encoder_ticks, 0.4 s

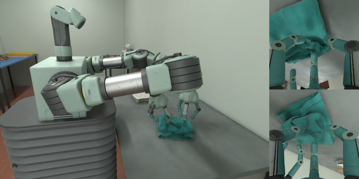R joints 108 27 -108 125 -130 85 150, 466 -70 81, 36 8 -93, -28 96 -3, 47, tips 0 -32 147, 27 16 147, -27 16 147. L joints 103 -11 -118 45 -87 94 9, 592 -74 76, 0 0 -100, 98 -21 0, 46, tips 0 31 147, 27 -16 147, -27 -16 147. Torso joints 261. Base. Camera 152 -730 473, 23 92 -32, 97 -23 2
3272,2354,819,3467,571,3012,3756,47,0,-32,147,27,16,147,-27,16,147,3222,1923,709,2556,1054,3123,2148,46,0,31,147,27,-16,147,-27,-16,147,261,0,0,2048

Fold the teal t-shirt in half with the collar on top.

3302,2355,823,3467,618,3009,3739,54,0,-35,147,31,18,147,-31,18,147,3237,1931,705,2537,1059,3149,2110,54,0,35,147,30,-17,147,-31,-18,147,259,0,0,2048
